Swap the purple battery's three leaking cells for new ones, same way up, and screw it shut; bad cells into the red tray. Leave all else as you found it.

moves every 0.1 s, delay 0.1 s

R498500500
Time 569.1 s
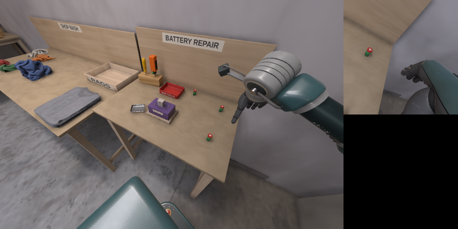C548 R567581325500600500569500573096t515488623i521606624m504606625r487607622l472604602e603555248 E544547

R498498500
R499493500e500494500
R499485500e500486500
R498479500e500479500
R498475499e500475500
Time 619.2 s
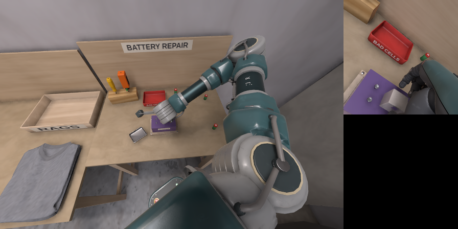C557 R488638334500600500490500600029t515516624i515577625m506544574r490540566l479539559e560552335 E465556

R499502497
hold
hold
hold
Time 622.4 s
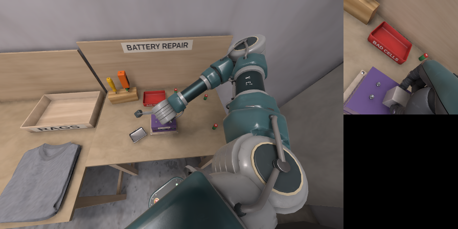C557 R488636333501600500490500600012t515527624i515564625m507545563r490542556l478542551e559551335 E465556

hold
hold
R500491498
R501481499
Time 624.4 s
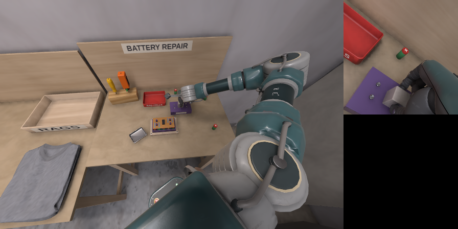C557 R515649367500600500490500600012t515527624i515564625m507545563r490542556l478542551e584556322 E465556

hold
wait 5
R500498499t501507498i501493498
Rt501500500i500499500
R500498499t500499500i500501500
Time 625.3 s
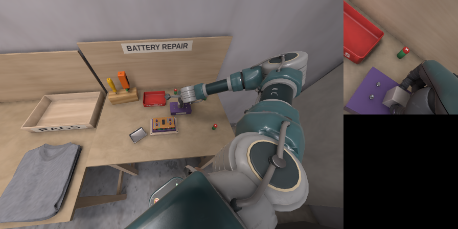C557 R515649367500600500490500600013t515527624i515564625m507545563r490542556l478542551e584556322 E465556

R499496499t500499500i500502500
R499489498t499498500i500502500
R499480497t500498500i500503500
R497474494t500492500i500509500m500499504r500500503l500499503
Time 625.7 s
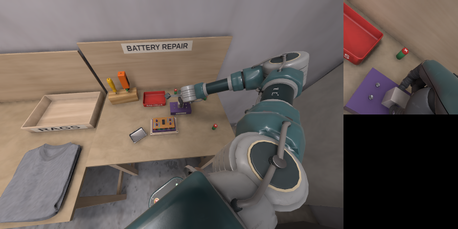C557 R515646367500600500490500600016t515525624i515567625m507545563r490542556l478542551e586555321 E465556

R493474489m500498507r500499504
R483483477i500506500m500498507r500497504l501498506
R473494465m499500506r500499505l500499504
R463500453m499501504l500500503
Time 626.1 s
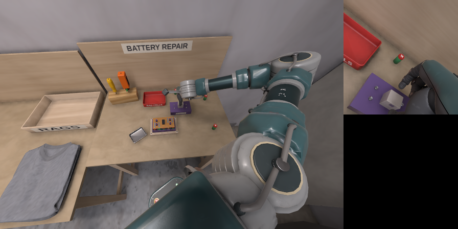C557 R511638363500600500490500600026t515518624i515575625m507543569r490541560l478540554e587554320 E465556

R458501447m500501503r500500504l500500502
R459501446r500500502
R464502452500500499500m500500501r500500502l501500501e455506524
R474508465l501500501
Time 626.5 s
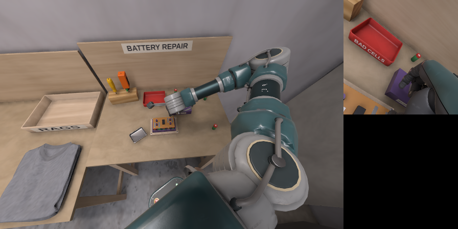C557 R496638343500600500490500600028t515517624i515576625m506544574r490540565l478540558e573556329 E465556

R483515478r500500501
R493517490500500500500
R498515496l500499501
R500509498
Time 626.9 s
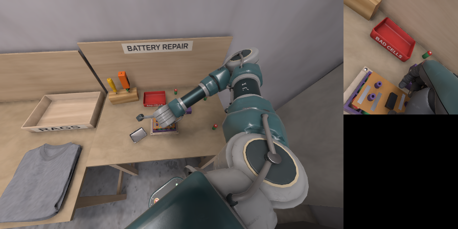C557 R488644333501600500490500600028t515517624i515576625m506543574r490540566l479540559e560561335 E465556

R500503499
hold
hold
R500501499t500501500i500499500
R500503500500499500500t501506499i501494499r500500499l500500499
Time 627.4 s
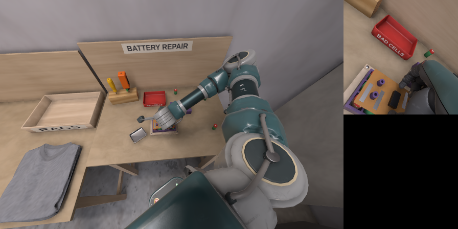C557 R488646333500600500490500600028t515517624i515576625m506543574r490540566l479539560e560561335 E465556

R500505500t500503500i500497500r500500501l501500500
R500504500t500503500i500497500r499500500
R499504499t500508499i500492499m500500498r500500498l500501498
R499503499t500502500i500498500m500500501r500500499l500501500
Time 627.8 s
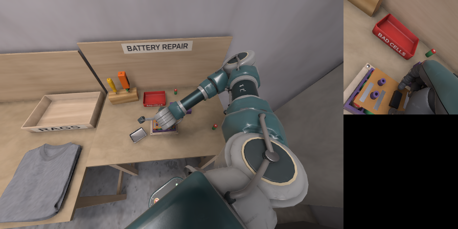C557 R488648333500600500489500599022t515521624i515572625m506543574r490540566l479539559e560562335 E465556

R500499499t500498500i500502500m500500501r500500501l500500501
R500499499t500497501i499505501
Rt500497501r500500501
Rt500499500i500501500
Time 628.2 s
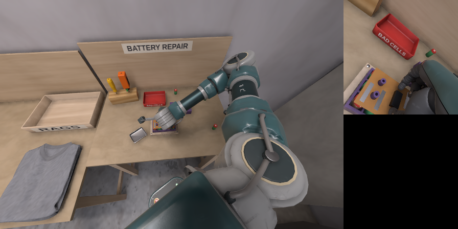C557 R488648333500600500489500599023t515521624i515573625m506543574r490540566l479539560e559562335 E465556

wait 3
Rt500504500i500496500
hold
Rt500504500i500496500
Rt500500501i500495500
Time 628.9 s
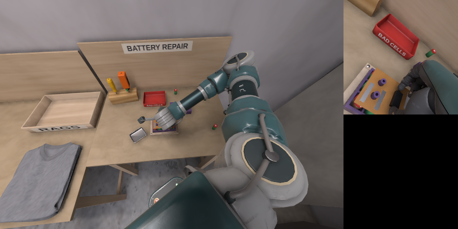C557 R488648333500600500489500599019t515523624i515570625m506543574r490540566l479539560e559562335 E465556

Rt500498500
Ri500495500
Ri500495500
Ri500495500
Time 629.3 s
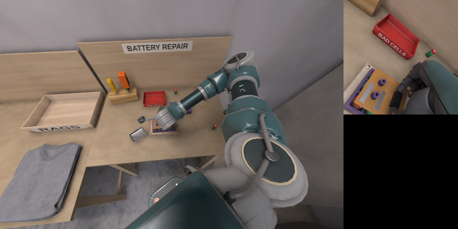C557 R488648333500600500489500599018t515522624i515565626m506543574r490540566l479539560e559562335 E465556

Rt500505500i500497499l500500499
Rt501511498i501492497m500500497r500500497l500500498
Rt501515497i502487496l501500497
Rt501514497i502487496m500500497r500500497
R500495498t501514497i502486496m500500497r500500497l501501497
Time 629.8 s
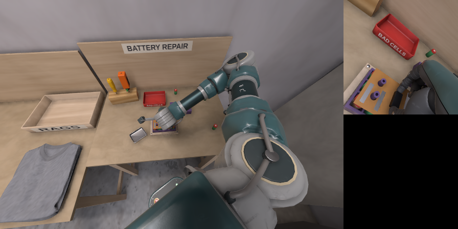C557 R488648333500600500490500599015t515524624i516564625m506544572r490540564l479539558e559562335 E465556

R500487498m500500497r500500497
R501480495m500500497r500500497l500500498
R503475489m500500497r500500497l500500498
R504481478
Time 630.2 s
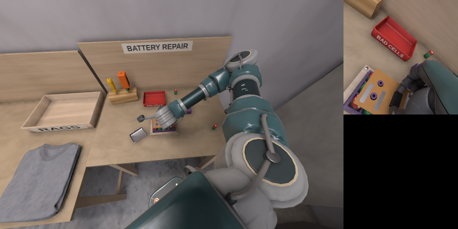C557 R488643333500600500490500599015t515524624i516564625m506544569r490540561l479540555e561560334 E465556

R505494467m500500497r500501497l500501498
R500510457
R491522450m500500497l500501498
R480529451
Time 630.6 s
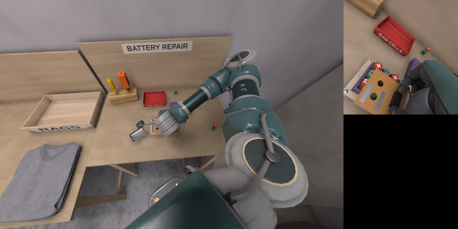C557 R489641318500600500490500599015t515524624i516564625m506544565r490541557l478541552e553566336 E465556

R471531459m500501498r500501499l500501499
R471531470
R477530480
R486526489r499502499
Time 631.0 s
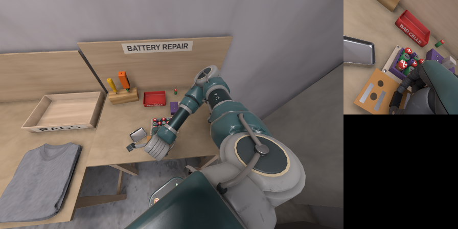C557 R479654303500600500490500599015t515524624i516564625m506545563r490542556l478542551e533581335 E465556

R493519495
R498510498
R500504499
hold
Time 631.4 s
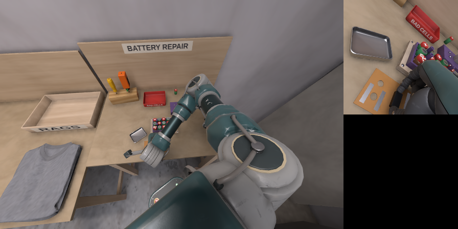C557 R476661301500600500490500599015t515524624i516564625m506545563r490543556l478542551e530584334 E465556

hold
R500500499t501510498i501491498
Rt500503499i500497499
R500499499t500499500i500501500
R500498499t500499500i500501500
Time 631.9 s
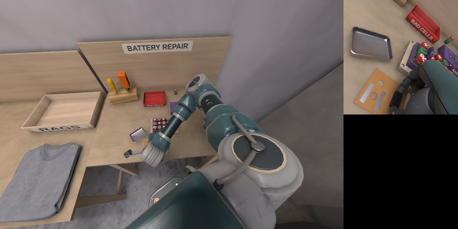C557 R476661302500600500490500599017t515523624i515565625m506545563r490543556l478542551e530584334 E465556

R500491499t500498500i500502500
R500481501500499500500t500498500i500502500
R500467509500495500500t500497500i500504500m500500501
R501457520500490500500t500499500i500505500m500499505r500499502l500500503
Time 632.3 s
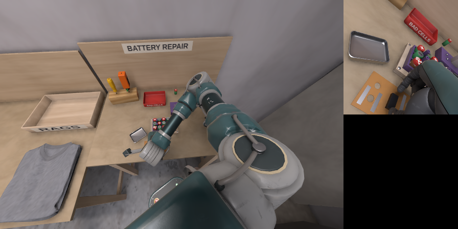C557 R476654303500600500487500599021t515521624i515568625m506545563r490543556l478542551e532579336 E465556

R506458535500483500500t500501500m500498507r500498506l501498505
R512466547500477500500m500499507r500499504l500499503
R522480554500473500500m500500506r500499506l501498505
R530491554499471501500m500501504r500499505e596474467
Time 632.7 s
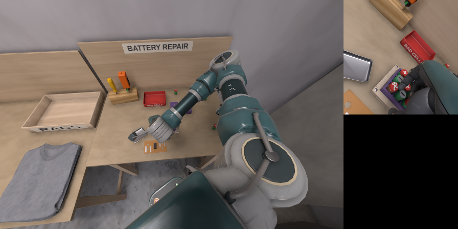C557 R481640321501600500458500591021t515521624i515572625m506543571r490541561l478540556e558559336 E465556

R538498548499470500500m500500502e593489455
R542501539500472501500m500500502l500500502e578498450
R536508527501478501500r500500501e551501461
R527515517501485501500e528503475
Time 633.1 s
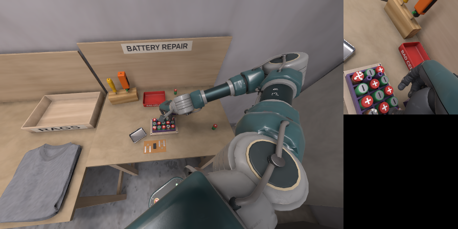C557 R495640337500600499429501571021t515521624i515572625m506543574r490540565l478539559e584556322 E465556

R514517508501492500500e511502490
R506515503500497500500l501500500
R501509499500499500500
hold
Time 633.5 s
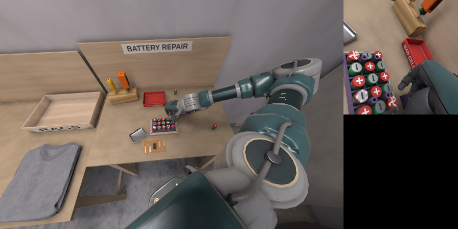C557 R500647341500600500422500563021t515521624i515572625m506543574r490540566l479539560e591557317 E465556

hold
hold
Rt500503500i500497500
R500501498
R500502498t501507499i501493499m500500498r500500499l500500499
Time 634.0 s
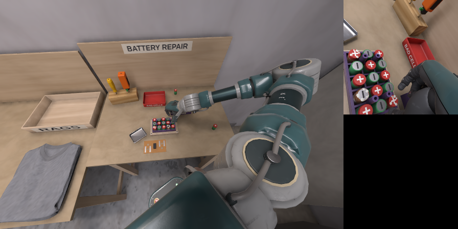C557 R500647341500600500422500563020t515522624i515571625m506543574r490540566l479539560e591557317 E465556

R500504498t500499500i500499500m500501500r500500501l500499500
R500505498t500504499i500495499m500500499r500500499l500500499
R500506499t500499500i499501500m500500501r500500501l500500501
R500506499t500503500i500497500r500500499l500501500
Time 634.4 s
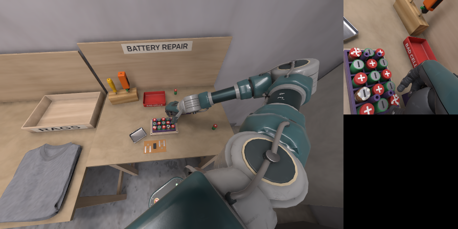C557 R501649341500600500422500563015t515525624i516567625m506544573r490540566l479539559e590558317 E465556

R500505499t501508499i501493499m500500498r500500498l501501498
R500505499t501512497i502488497m500500497r500500497
Rt499497501i499504501m500500501r500500501l500499501
Rt499495501i499506501l500500502
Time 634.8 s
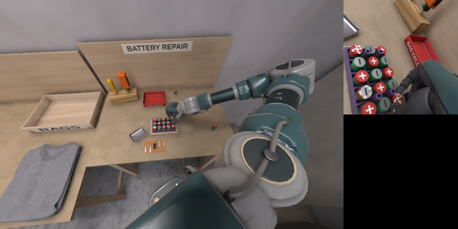C557 R501651341500600500422500563008t516530623i516562624m507543572r490540564l479540558e589558318 E465556

Rt499494501i498507501l500500502
R499500498t500497500i499503500
Rt500504500i500497500
Rt500506500i500494500
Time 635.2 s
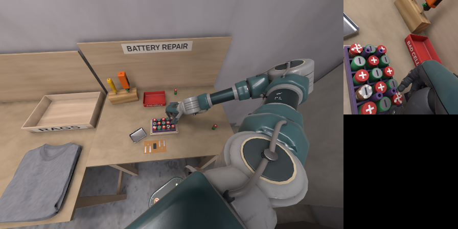C557 R501652341500600500422500563016t515525624i515569626m507543574r490540566l479539560e589558318 E465556

hold
Rt500504500i500494500
Rt501500500i500498500
Rt501505499i501494498m500500499l500500499
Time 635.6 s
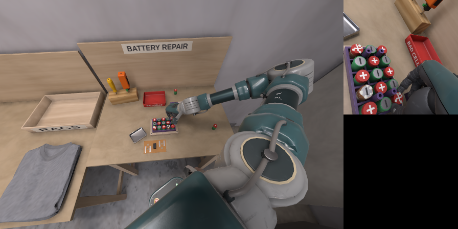C557 R501651341500600500422500563009t515530625i515564626m507543574r490540566l479539560e589559318 E465556

Rt501510497i502490496m500500497r500500497l500500497
Rt501514496i502487496l501500497
R500498499i502489497m500500497r500500497
R500491498i502488496m500500497r500500497l501501498
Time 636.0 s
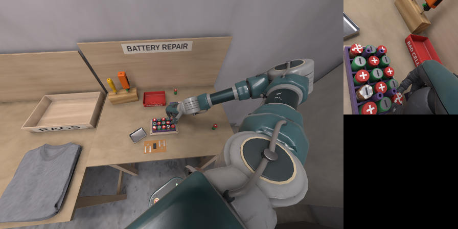C557 R501651341500600500422500563007t515530624i516562625m507543572r490540563l478540557e589559318 E465556

R500481498m500500497l501500498
R499467498m500500497r500500497l500500498
R499458500500501500500m500500497r500500497l500500498
R496464507500503500500
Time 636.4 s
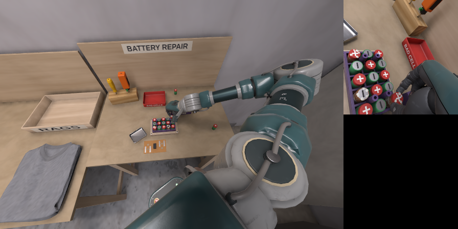C557 R501642341500600500422500563007t515531624i516562625m507544568r490540560l479540555e594556314 E465556

R492478518500506500500m500500497r500501497l500501498
R484491534500511500500
R479496548500515500500
R476499557500518500500m500501498r500501499l500501498
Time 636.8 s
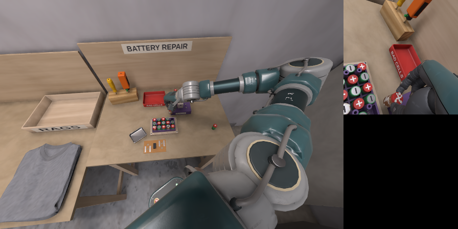C557 R497634349500600500428500570007t515531624i516562625m507544565r490541557l478541552e590555317 E465556

R475499561501520500500
R474501561501520500500
R476505557501518500500r499502499
R481516546501515500500
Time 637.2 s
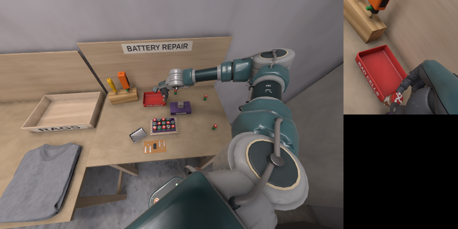C557 R486635376500600499452501588008t515531624i516562625m507545563r490542556l478542551e569556331 E465556

R487527533501511500500
R493535517501506500500
R498536506501503500500e482514505
R501529500
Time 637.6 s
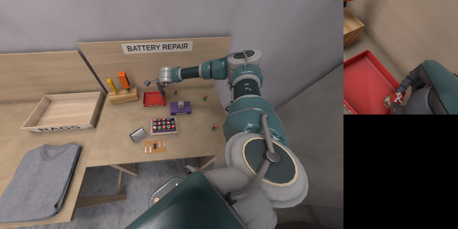C557 R481646388500600499464501593008t515531624i516562625m507545563r490543556l478542550e559562335 E465556

R500518499
R500509498
hold
hold
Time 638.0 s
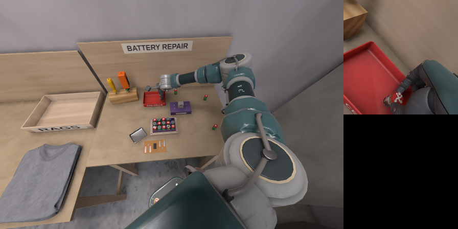C557 R482653389500600500465500594008t515531624i516562625m507545563r490543556l478542550e557564335 E465556

hold
Rt501507498i501494498
R500498499t500501500i500499500
Rt500499500i500501500
R500496499t500498500i500501500
R500491498t500498500i500502500
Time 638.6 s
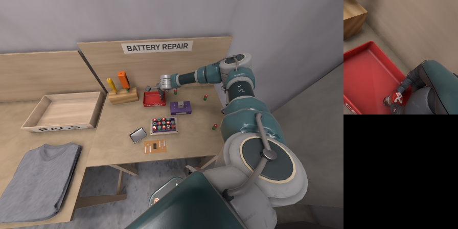C557 R481653389500600500465500594010t515529624i516564625m507545563r490543556l478542550e557564335 E465556

R501486498500501500500t500497500i500502500
R509486498500505500500t500492500i500508500m500499504r500498504l500499503
R519491497500510500500t500489500i500511500m500499507r500499503
R534496497500518500500m500498507r500498507l501498506
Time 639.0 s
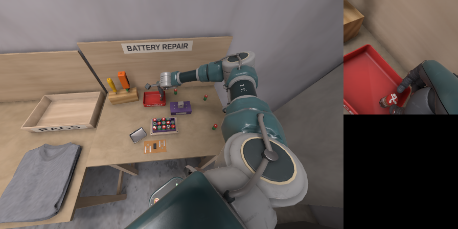C557 R484648389500600500469500595018t515523624i516569625m507544565r490542558l478541552e561562334 E465556

R547498497500526500500i499505500m499500506r500500504l501499503
R557499497500532500500m499500504r500500504
R562500496500534500500m500501503r500500502l500500502
R564500496500535500500i500501500r500500502
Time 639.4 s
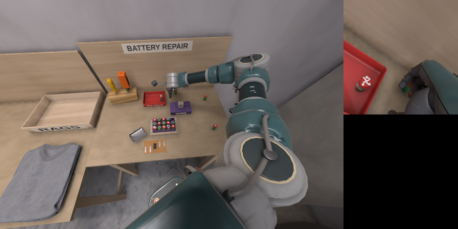C557 R501648388500600500501500600028t515517624i515576625m506543572r490542563l478540556e568562331 E465556

R564500497500536500500
R564500497499536499500r500499501l501500502
R565500497499536499500r500499501
R565499497499536500500
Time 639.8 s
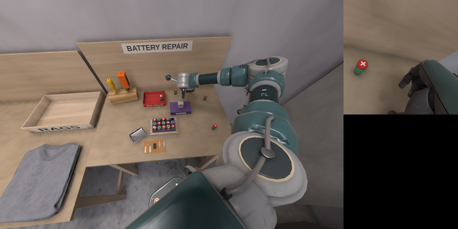C557 R531648388500600500555500583029t515517624i515577625m507544574r490541565l478539559e580561325 E465556

R563499497500535500500r500499501
R557499497500532499500
R548500497500527499500e506495496
R534500497500519500500e503497498
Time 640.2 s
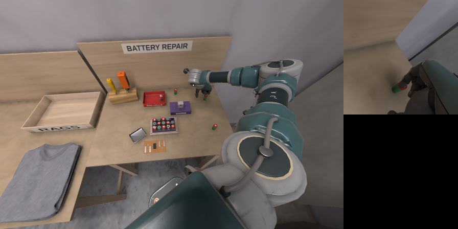C557 R556648387500600500588500548029t515517624i515577625m507544574r490540566l479540559e585560321 E465556

R520498498500512500500
R509499498
hold
R500499499500500500500
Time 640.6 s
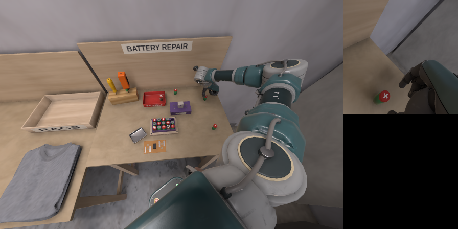C557 R564648387500600500594500534029t515517624i515577625m507544574r490540566l479540559e585560320 E465556

hold
R500499499500499500500
R500499500500493500500
R500499501500486499500
R501499502500482499500
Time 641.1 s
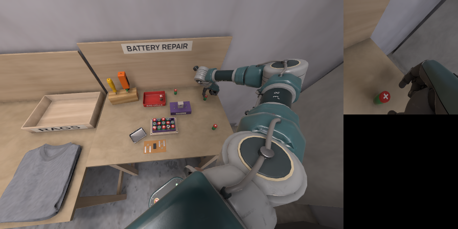C557 R564648387500600500592500540029t515517624i515577625m507544574r490540566l479540559e587559319 E465556

R500499502500483500500
R501499501500489500500
hold
hold
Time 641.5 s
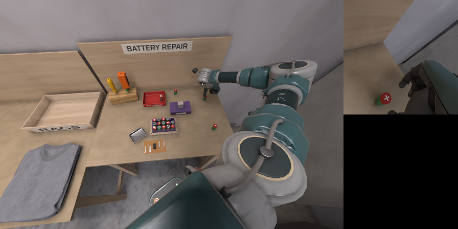C557 R564648389501600499582500557029t515517624i515577625m507544574r490540566l479540559e589559317 E465556

R497506501
R495512504
R494515505
R496513504
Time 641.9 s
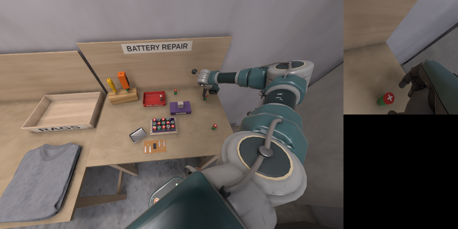C557 R563650390501600499582500557029t515517624i515577625m507544574r490540566l479540559e587560319 E465556

R498508501
R499502499
hold
hold
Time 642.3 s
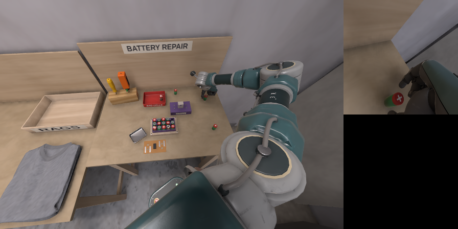C557 R562654391501600499582500557029t515517624i515577625m507544574r490540566l479540559e585561321 E465556

Rt500505500i500495500
hold
Rt500505500i500495500
Rt500504500i500495500
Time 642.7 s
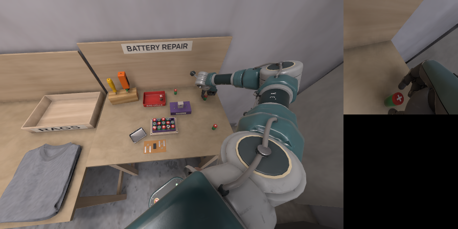C557 R562654391501600499582500557022t515521624i515572625m507544574r490540566l479540559e585561321 E465556

Rt500504500i500495500
Rt500504500i500495500
Rt500504500i500495500
Rt500504500i500495500
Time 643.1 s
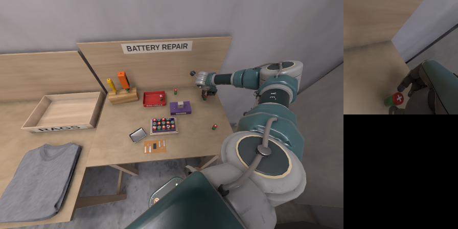C557 R562654391501600499582500557016t515525624i515567626m507544574r490540566l479540559e585561321 E465556

Rt500505500i500495500
Rt500505500i501494500
Rt500505500i501494500
Rt500503499i500496499
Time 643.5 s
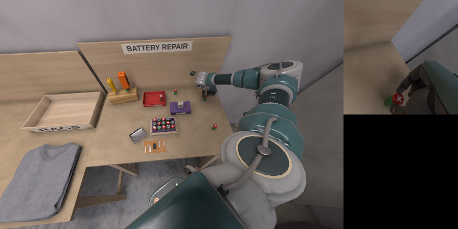C557 R562654391501600499582500557009t515529625i516563626m507544574r490540566l479540559e585561321 E465556

Rt501507498i501493497m500500498r500501498l500500499
Rt501511496i502489495m500500497r500500497l500500497
R498495498500501500500t501512496i502489496m500500497
R496486495500503500500t501513497i502488497m500500497r500500497l501501497
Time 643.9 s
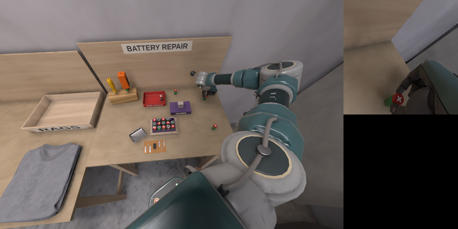C557 R562654391501600499582500557008t515530624i516561625m507544572r490540564l478540557e585561321 E465556

R488472489500507500500t501513497m500500497r500500497
R477457479500513500500m500500497l501501498
R464454470500521500500i501487495m500500497r500500497l500500498
R453463461500528500500m500500497l500500498
